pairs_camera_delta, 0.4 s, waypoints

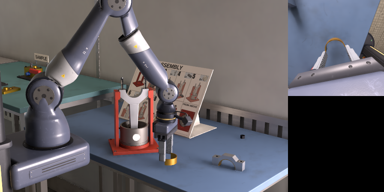R 75 199 1563, -1 97 25, -37 23 -90, 62. Base. Camera 624, 0 -97 -25

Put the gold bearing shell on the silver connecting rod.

position x=-28 y=-68 z=+8 rotation rx=+9.9 ry=+9.8 rz=+20.7 grip=-10 | base forward=+0 left=+0 turn_left=+0.0
